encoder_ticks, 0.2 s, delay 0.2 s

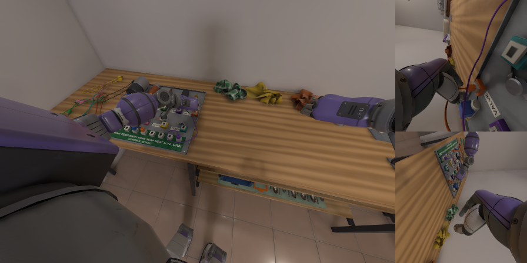R joints 122 61 -120 115 -91 17 123, 517 -141 1122, 75 6 -66, -8 100 -1, 13, tips 15 27 124, 15 67 125, 6 44 74, -10 40 66. L joints 40 49 -36 75 97 -29 -107, 582 314 907, 71 14 -69, -26 96 -6, 9, tips 15 -29 124, 15 -64 125, 6 -42 71, -10 -40 65. Torso joints 518. Base. Head 28 52. Camera 95 35 1406, 54 29 -79, 47 -88 0
3439,2743,682,3358,1009,2237,3442,13,15,27,124,15,67,125,6,44,74,-10,40,66,2505,2606,1635,2901,3156,1715,831,9,15,-29,124,15,-64,125,6,-42,71,-10,-40,65,518,0,0,2048,2366,2642

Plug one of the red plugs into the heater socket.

3434,2743,684,3354,1031,2238,3425,13,15,27,124,15,67,125,6,43,74,-10,40,66,2477,2697,1621,3050,3080,1754,992,12,15,-27,124,15,-66,126,6,-42,73,-10,-40,66,518,0,0,2048,2365,2642
